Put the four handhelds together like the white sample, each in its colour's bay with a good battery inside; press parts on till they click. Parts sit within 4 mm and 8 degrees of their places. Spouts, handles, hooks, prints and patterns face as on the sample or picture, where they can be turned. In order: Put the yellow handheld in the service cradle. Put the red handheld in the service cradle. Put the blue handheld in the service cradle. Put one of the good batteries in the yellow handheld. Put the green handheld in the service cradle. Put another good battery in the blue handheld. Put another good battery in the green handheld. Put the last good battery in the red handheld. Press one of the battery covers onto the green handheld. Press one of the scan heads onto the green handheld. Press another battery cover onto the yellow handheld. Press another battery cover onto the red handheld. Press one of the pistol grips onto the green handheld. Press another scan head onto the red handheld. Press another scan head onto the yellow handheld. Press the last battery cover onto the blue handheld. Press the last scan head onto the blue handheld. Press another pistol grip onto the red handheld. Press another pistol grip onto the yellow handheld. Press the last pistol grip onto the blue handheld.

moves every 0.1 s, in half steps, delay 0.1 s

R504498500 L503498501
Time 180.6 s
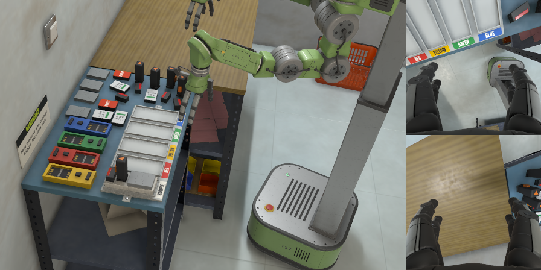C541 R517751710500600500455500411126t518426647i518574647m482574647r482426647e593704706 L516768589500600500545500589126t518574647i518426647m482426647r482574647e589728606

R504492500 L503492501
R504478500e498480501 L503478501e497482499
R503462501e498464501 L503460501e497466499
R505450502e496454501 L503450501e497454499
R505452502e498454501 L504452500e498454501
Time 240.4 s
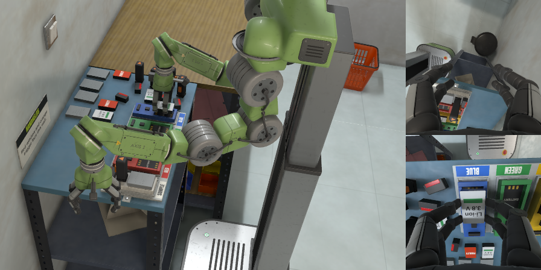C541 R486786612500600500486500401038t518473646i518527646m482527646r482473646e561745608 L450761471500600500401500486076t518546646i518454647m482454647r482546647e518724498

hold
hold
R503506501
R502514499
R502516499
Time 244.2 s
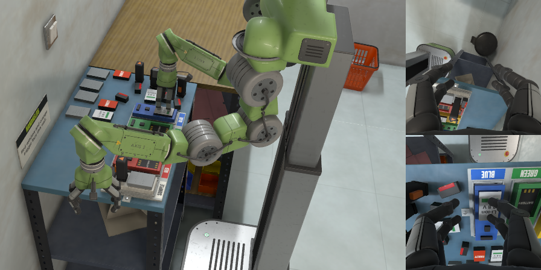C541 R489787620500600499486499401053t518467647i518536649m482536648r482467646e563746608 L450761471500600500401500486076t518546646i518454647m482454647r482546647e518724498

Ri500498498
R503498501i500498498m500498499
R501498502i500498499m500498499
R496498501500504500500
R490500502500510500500
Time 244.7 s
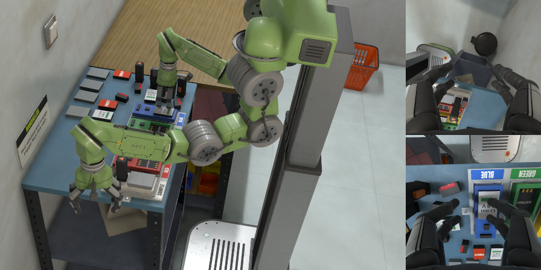C541 R489787620500600500486500401050t518467647i518533647m482533647r482467646e562745608 L451761471500600500401500486076t518546646i518454647m482454647r482546647e518724498

R476500499500528500500
R459498499500548500500
R441496504500572500500
R434496514500590500500
R445496529500598500500
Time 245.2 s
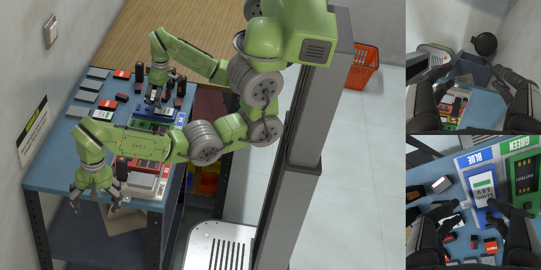C541 R479786620500600500447500416050t518467647i518533647m482533646r482467646e549747610 L451761471500600500401500486076t518546646i518454647m482454647r482546647e518724498

R462498545501602502500
R486500562501602502500
R505502571501596502500
R515510565501576502500
R516516550501556502500
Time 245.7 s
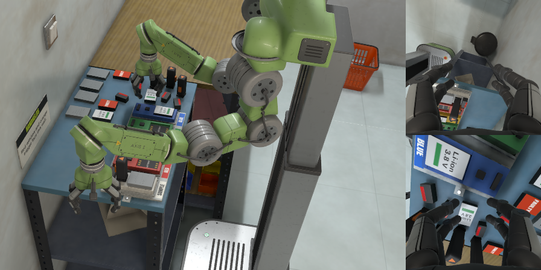C541 R473787634500600500401500488050t518467647i518533647m482533646r482467646e543750614 L451761471500600500401500486076t518546646i518454647m482454647r482546647e518724498

R509516529500532500500
R504512511500514500500
hold
hold
hold
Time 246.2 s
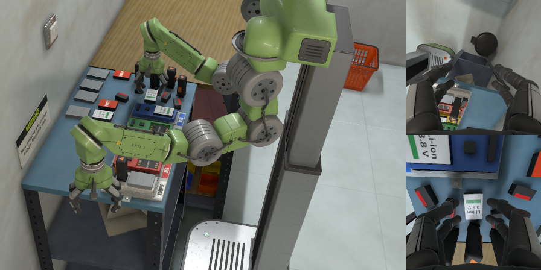C541 R474790639500600500400500509050t518467647i518533647m482533646r482467646e543752615 L450761471500600500401500486076t518546646i518454647m482454647r482546647e518724498

R503500501
hold
R501506502
R502512499
R502524499
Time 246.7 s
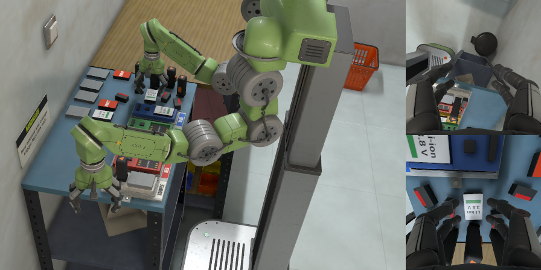C541 R474791639500600500400500508050t518467647i518533647m482533646r482467646e543753615 L451761471500600500401500486076t518546646i518454647m482454647r482546647e518724498

R500534500
R501530502
R503520501
hold
hold
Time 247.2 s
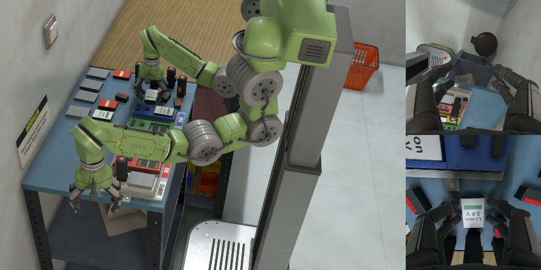C541 R474797639500600500400500508050t518467647i518533647m482533646r482467646e544755614 L450761471500600500401500486076t518546646i518454647m482454647r482546647e518724498

hold
R502502499t500506500i500494500m500495500r500505500
Rt500511500i500489500m500489500r500511500
Rt500504499i500495499m500495499r500505499
R503500501t500508497i500487496m500488497r500512497
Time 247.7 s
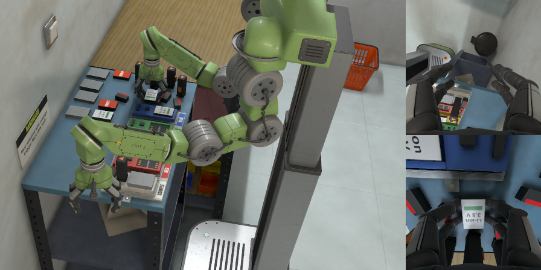C541 R474798639500600500400500508040t518472647i518529647m482528647r482472647e544755614 L451761471500600500401500486076t518546646i518454647m482454647r482546647e518724498

Rt500515495i500477492m500478493r500521493
Rt500519494i500474491m500474491r500526491
Rt500518494
hold
R500492500
R502484499500498500500
R499464492500494500500
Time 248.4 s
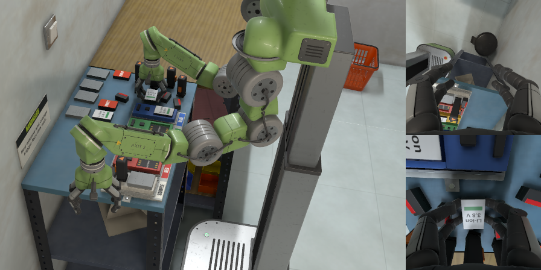C541 R474797639500600500400500508038t518473646i518527646m482527646r482473646e544755614 L451761471500600500401500486076t518546646i518454647m482454647r482546647e518724498

R494448481500486500500
R487438456500468500500
R482444428500446500500
R481460400500424500500
R489476382500408500500
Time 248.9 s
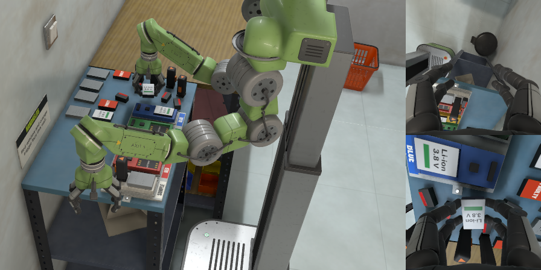C541 R471784628500600501402500478038t518473646i518527646m482527646r482473646e541749612 L451761471500600500401500486076t518546646i518454647m482454647r482546647e518724498

R513488376500398500500
R538494381497394499500
R562500393497400499500
R573504408498410501500
R568512434498430501500
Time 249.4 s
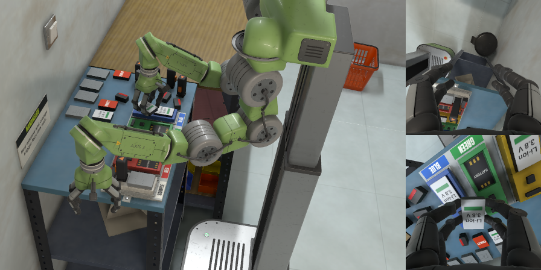C541 R478782598500600501456501410038t518473646i518527646m482527646r482473646e552746607 L450761471500600500401500486076t518546646i518454647m482454647r482546647e518724498

R551518456497450499500
R530520477499472498500
R513514490
R504506499
R502502499497500499500
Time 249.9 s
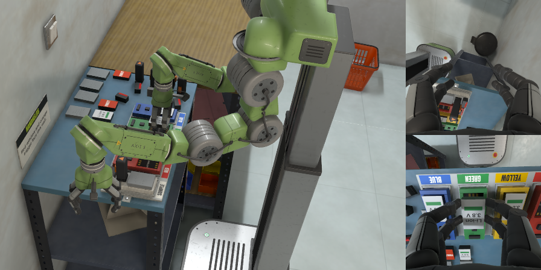C541 R487786589500600501486501401038t518473646i518527646m482527646r482473646e558748608 L450761471500600500401500486076t518546646i518454647m482454647r482546647e518724498

R503500501
R503498501500500500500
Re514458503
Re514460503
R503500501
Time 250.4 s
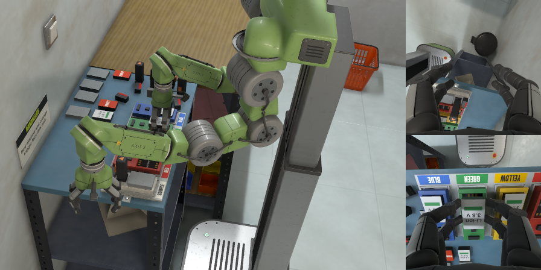C541 R487786589500600500486500401038t518473646i518527646m482527646r482473646e558748608 L450761471500600500401500486076t518546646i518454647m482454647r482546647e518724498

Re515462505
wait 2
R503506503500498500500
R505516502
R503518501
R503514501e507502501
R503510501e505498502
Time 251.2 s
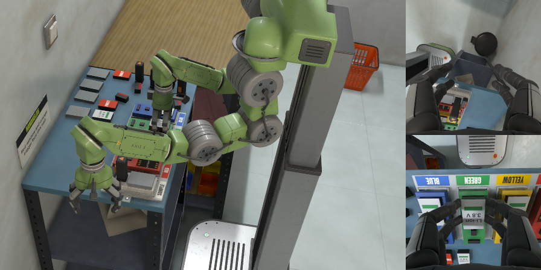C541 R488789589500600500487500401038t518473646i518527646m482527646r482473646e559749608 L451761471500600500401500486076t518546646i518454647m482454647r482546647e518724498

R503506501e504500500
R502506499e503504501
Re502504499
R503502501
hold
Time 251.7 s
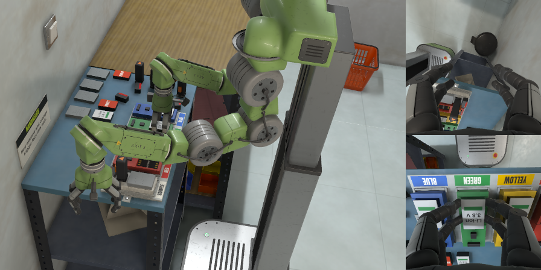C541 R488791589500600500487500401038t518473646i518527646m482527646r482473646e559749608 L451761471500600500401500486076t518546646i518454647m482454647r482546647e518724498

hold
Rt500509498i500487497m500487497r500513497
R503498501t500501500i500499500m500499500r500501500
Rt500499500i500501500m500501500r500499500
Rt500499500i500501500m500501500r500499500
Rt500498500i500502500m500502500r500498500
R501498502t500498500i500502500m500502500r500498500
R501490502t500497500i500504500m500504500r500497500
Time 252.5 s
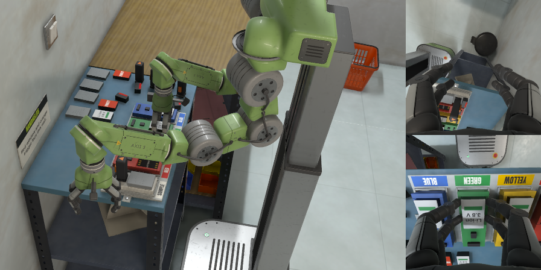C541 R488791589500600500487500401044t518470647i518530646m482530646r482470646e559749608 L450761471500600500401500486076t518546646i518454647m482454647r482546647e518724498

R501482502i500503500m500503500
R503478507t500498500r500498500
R501480519
R498488533t500499500m500501500
R497496540
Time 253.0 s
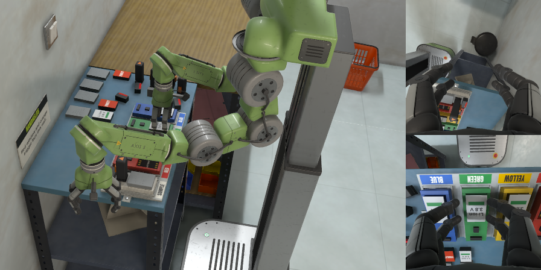C541 R487787592500600500487500401049t518467647i518533646m482533646r482467646e559747608 L451761471500600500401500486076t518546646i518454647m482454647r482546647e518724498

R498504533
R500510522
R503518512
R502526506
R505528502
